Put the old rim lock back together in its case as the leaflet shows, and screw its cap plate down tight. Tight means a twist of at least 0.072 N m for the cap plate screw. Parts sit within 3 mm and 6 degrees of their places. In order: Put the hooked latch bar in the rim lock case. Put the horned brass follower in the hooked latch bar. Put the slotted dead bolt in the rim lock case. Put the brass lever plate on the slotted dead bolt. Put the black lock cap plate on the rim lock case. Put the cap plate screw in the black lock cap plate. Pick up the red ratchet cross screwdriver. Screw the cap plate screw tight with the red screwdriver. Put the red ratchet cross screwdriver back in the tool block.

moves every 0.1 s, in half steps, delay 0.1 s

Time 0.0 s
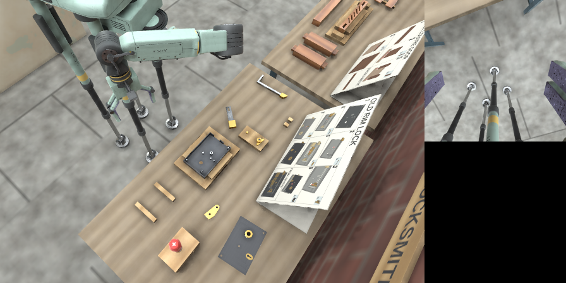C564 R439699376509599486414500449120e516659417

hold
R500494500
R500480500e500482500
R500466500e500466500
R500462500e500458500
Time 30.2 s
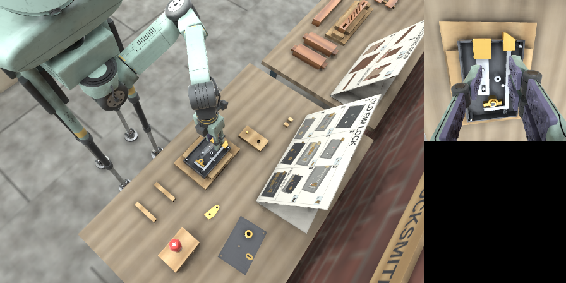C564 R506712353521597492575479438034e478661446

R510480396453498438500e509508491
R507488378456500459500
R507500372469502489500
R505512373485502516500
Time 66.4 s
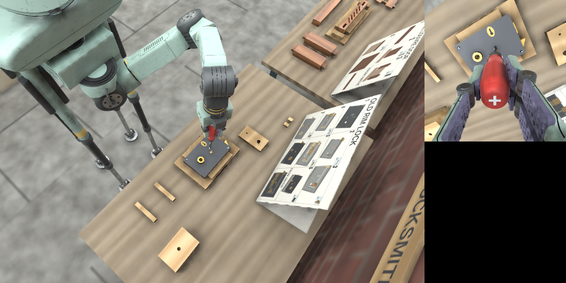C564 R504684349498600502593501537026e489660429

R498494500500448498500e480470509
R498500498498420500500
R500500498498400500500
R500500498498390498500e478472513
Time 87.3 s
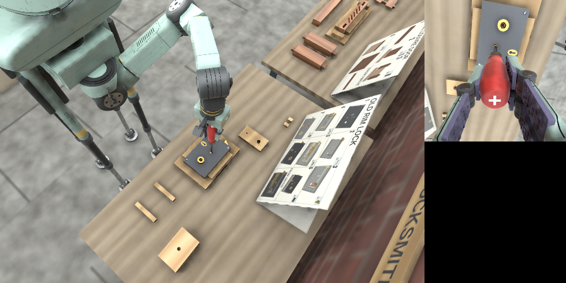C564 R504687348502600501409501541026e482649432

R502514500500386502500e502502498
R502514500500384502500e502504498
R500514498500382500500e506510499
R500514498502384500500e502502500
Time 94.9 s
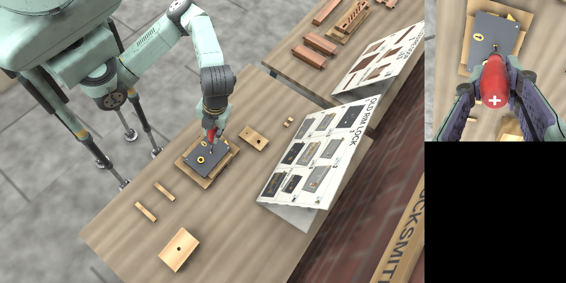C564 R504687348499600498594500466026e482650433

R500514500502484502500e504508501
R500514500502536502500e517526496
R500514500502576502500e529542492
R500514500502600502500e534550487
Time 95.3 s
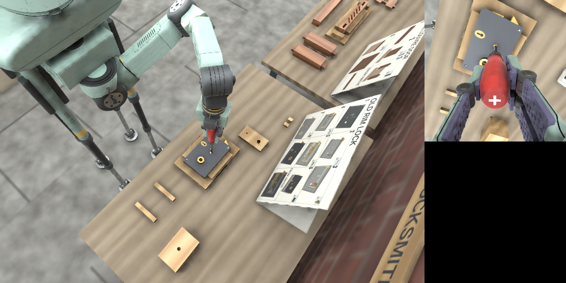C564 R504687348499600498594500466026e482651433

R500514500502610502500e524536489
R500514500502614502500e515526492
R500514500502612502500e507510497
R502514500502612502500e507508497
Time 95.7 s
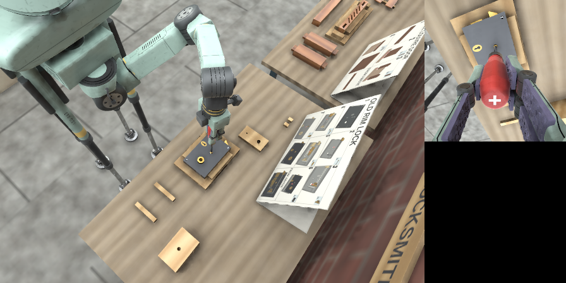C564 R504687348499600500542500409026e487658431

R502514500502612502500e502504500
R500514502502614502500e498496502
R500514502500612500500e500502502
R500514502500614500500e502506502
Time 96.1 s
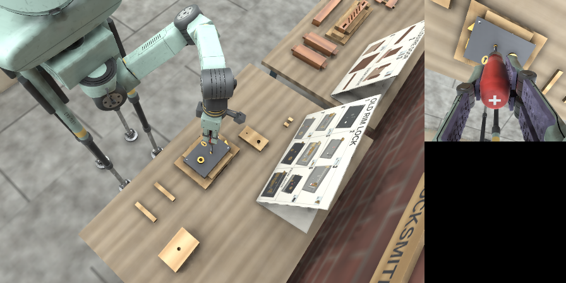C564 R504687348499600501463501407026e487657430

R502514500502612500500e500502500
R502514498502614500500e504508499
R502514500502614500500e502506502
R502514500502610502500e501508504
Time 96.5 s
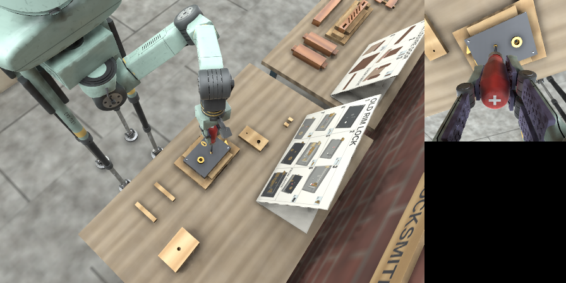C564 R504687348501600502407502463026e487657430

R502514500500612502500e501508506
R502514500502612500500e499504506
R502514498502612500500e503510505
R502514498500612500500e501510506
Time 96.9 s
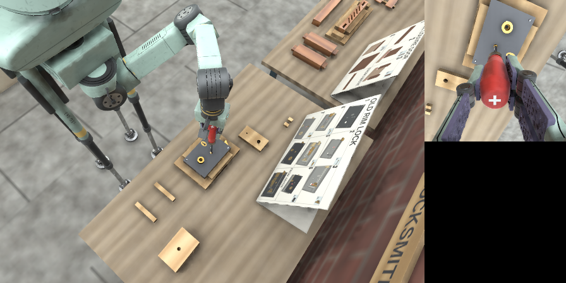C564 R504687348502600501409502542026e487657430

R502514498500612502500e495500509
R502514500500612502500e499506508
R500514498500614500500e499506508
R500514498500610500500e503512505
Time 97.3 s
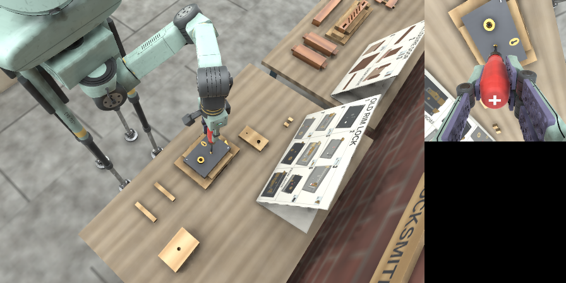C564 R504687348502600499468501595026e487658431

R500514498500594500500e499506506
R500514498500572500500e501508504
R500514498500540502500e501508504
Re504508501
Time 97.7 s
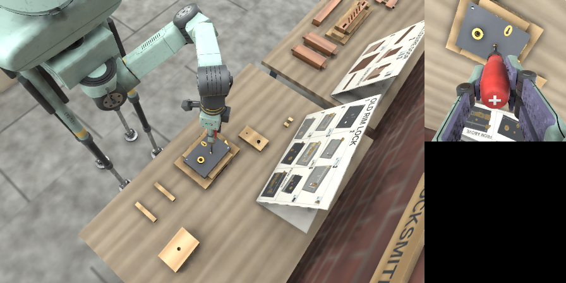C564 R504687348502600498526501597026e487658432

hold
R500514498500504502500
hold
R500514498500506502500
R500514498500524500500
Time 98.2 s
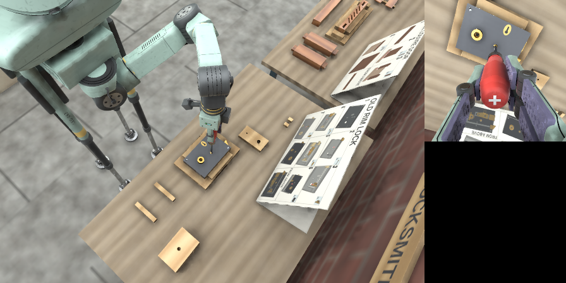C564 R504687348502600498529501596026e487658432

R500514498500544500500e502508502
R500514498500568502500e501508504
R500514498500582502500e508520499
R500514498500578502500e504512501
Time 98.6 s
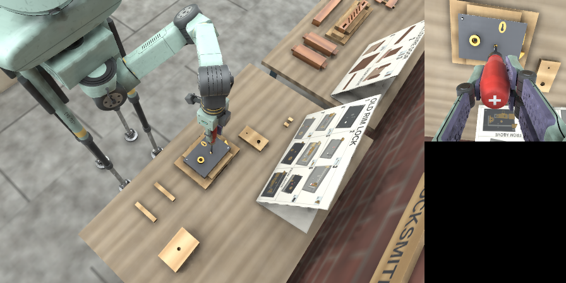C564 R504687348501600498560501580026e487658432

R500514498500560500500e499504504
R500514500500536500500e501506504
Re504510503
hold
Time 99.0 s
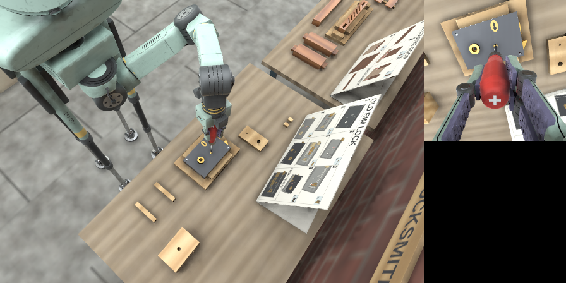C564 R504687348501600497583501556026e487659432

hold
R500490498
R499470496500500502500
R494452485500480502500
R488444472500452500500
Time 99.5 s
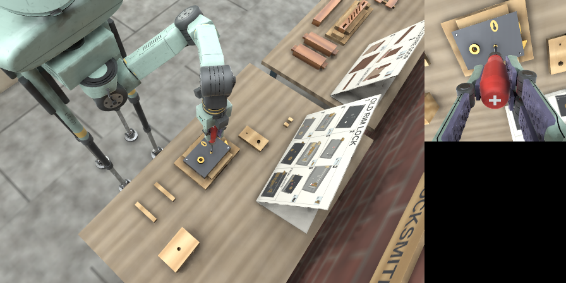C564 R504686348500600498583501556026e487658431

R487466455502426500500e479432466
R486480447500410502500e490452458
R482484445500400502500e505478452
R482488445500400502500e512490451
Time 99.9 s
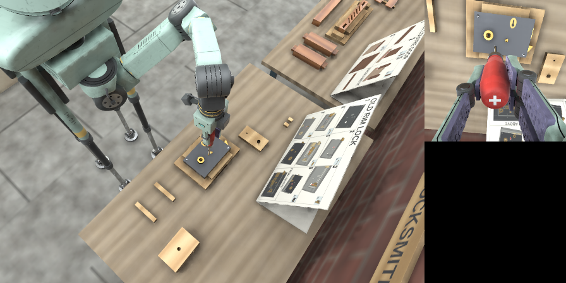C564 R502677339500600499547501588026e484647424

R484490445499402504500e512490451
R482490445500400502500e514496448
R482492445500400502500e514502448
R482496445500400502500e510498447
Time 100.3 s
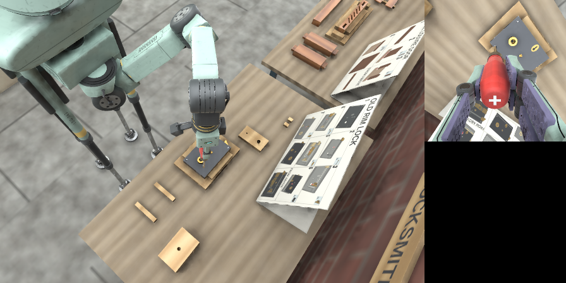C564 R498674328499600499477501597026e487645413

R482496445500400502500e508496449
R482496445500402500500e510502447
R482496445500402502500e511508443
R484498445500400502500e502500446
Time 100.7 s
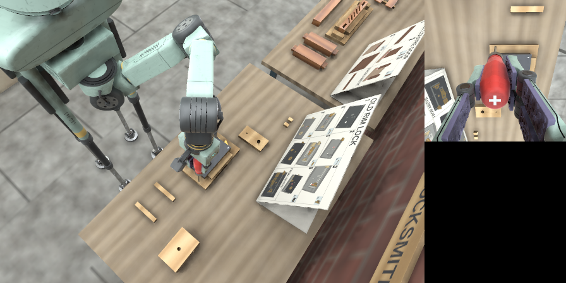C564 R494673316499600499418500557026e489644401

R484498445502400502500e500500445
R482498445502400500500e498498447
R482500445500400500500e498500447
R482498445500402500500e496502449
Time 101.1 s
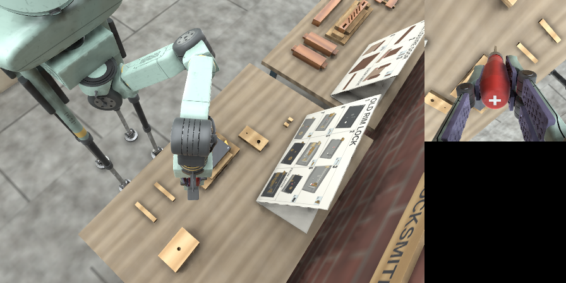C564 R491673304499600499401498488026e490645389

R482500447500402502500e494500448
R482502445500400502500e492502446
R484502445502400500500e488500448
R484502445502402500500e488504446
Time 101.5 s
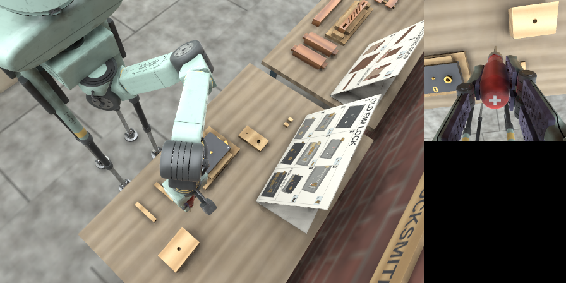C564 R487673292498600499434498425026e489645377

R482502447500402500500e488504448
R480504444500400502500e481496451
R482506445500400500500e482504447
R484506445502402500500e480506446
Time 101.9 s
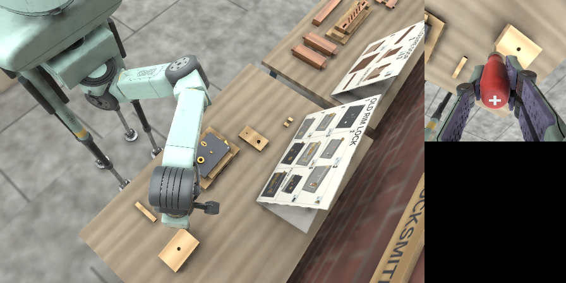C564 R484674280498600499500499400026e486645365

R484510447502406500500e477500452
R485512451500410500500
R487514464500434500500
R493512477500458500500
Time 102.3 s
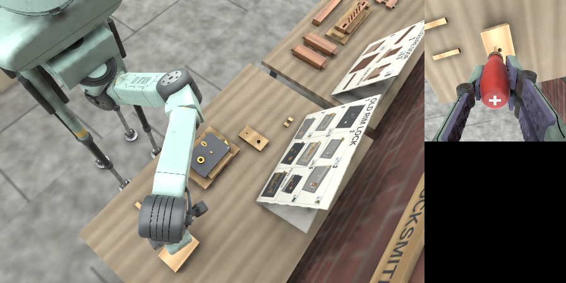C564 R481676269498600500563501422026e481645355

R498508490500480500500
hold
hold
hold
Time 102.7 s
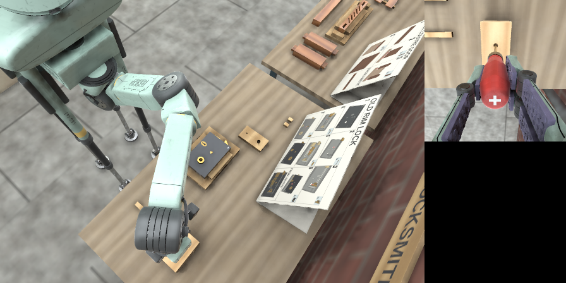C564 R480678266498600500577501436026e480645352

R500508502498502500500
R500518502
R500532500500502502500
R500544500
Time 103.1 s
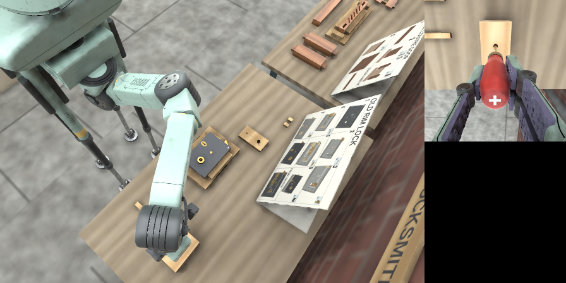C564 R480680266498600499576500436026e481646354

R500556500
R500560500
R500548500
R500530500
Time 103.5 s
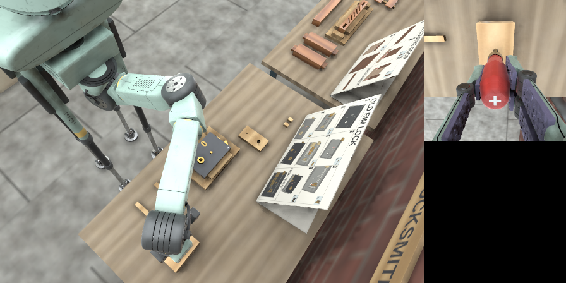C564 R480692266498600499576501435026e484650355

R500512502
hold
R500500500
hold
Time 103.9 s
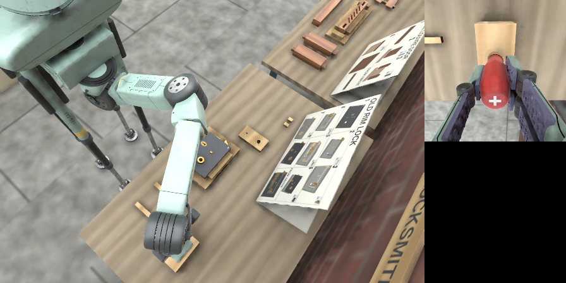C564 R480695267498600499576501435026e486651356

R500500500500500500522
hold
R500498500
hold
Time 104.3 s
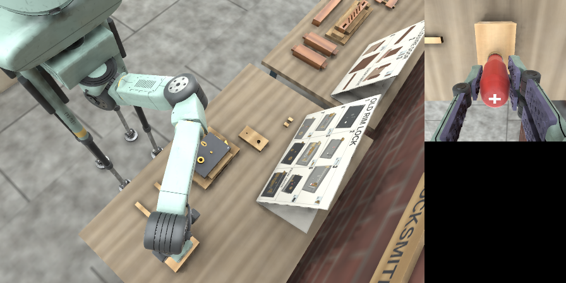C564 R480695267498600499576501435036e486651356

hold
hold
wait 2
R500488500
R500474500
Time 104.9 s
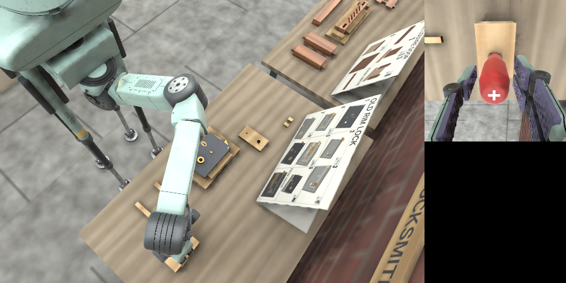C564 R480694267498600499576501435048e485651356

R498450500
R497432504498500498500
R494426513487500492500e500482524
R488434526472500486500e527500559
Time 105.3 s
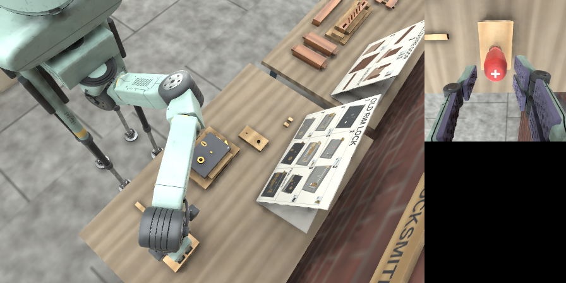C564 R479683267499600497576499435048e483647355

R482456540457500479500e552522595
R476470549446500471500e559536616
R471480554442498471500e557556614
R471480554440498471500e544556608
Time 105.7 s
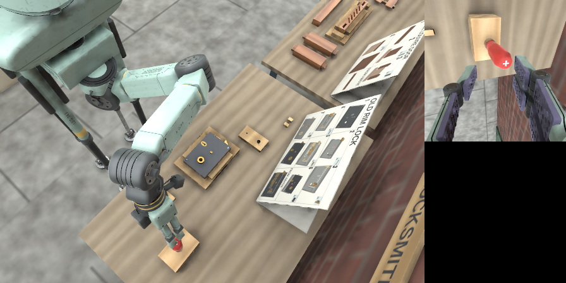C564 R475674276517592465573464441048e491650373

R474484549447500474500
R481488533466502483500e524554542
R489496519481502491500e527580484
R497502506e517558470
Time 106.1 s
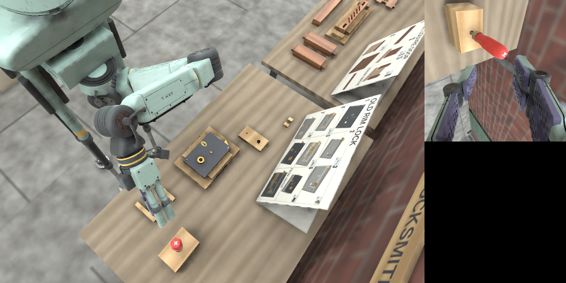C564 R470670285531571437564436459048e498661391

hold
hold
hold
hold
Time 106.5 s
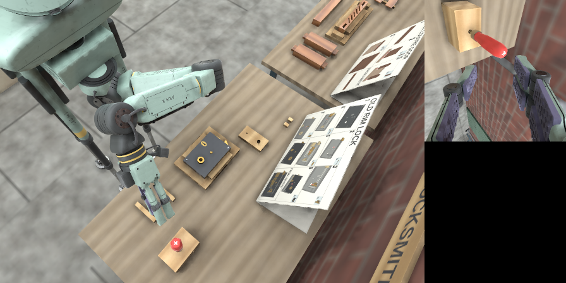C564 R470671285531570436564435460048e501669388

hold
hold
R500502500
hold
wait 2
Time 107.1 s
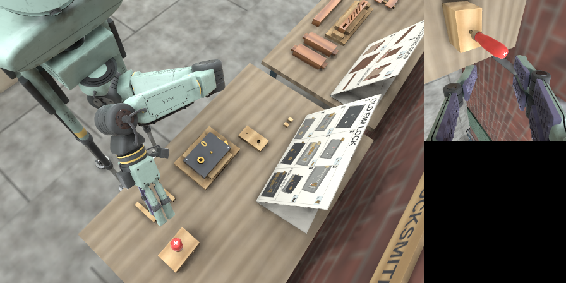C564 R470671285531570436564435459048e501669388

hold
hold
hold
hold
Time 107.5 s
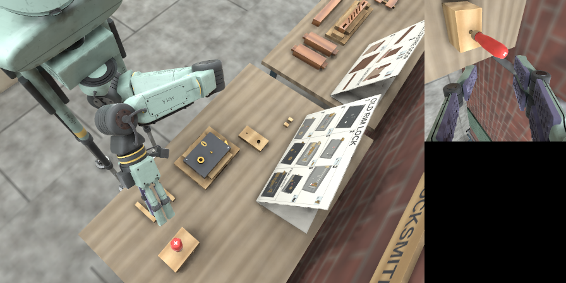C564 R470671285531571436564435459048e501669388

hold
hold
hold
hold
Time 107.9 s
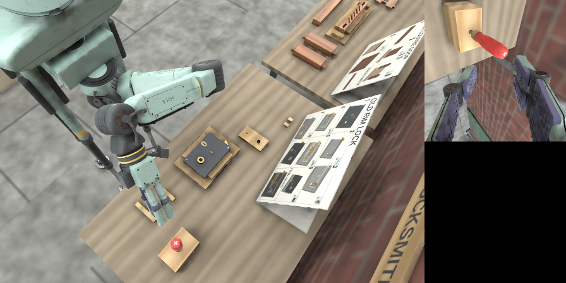C564 R470671285531571436564435459048e501669388

done
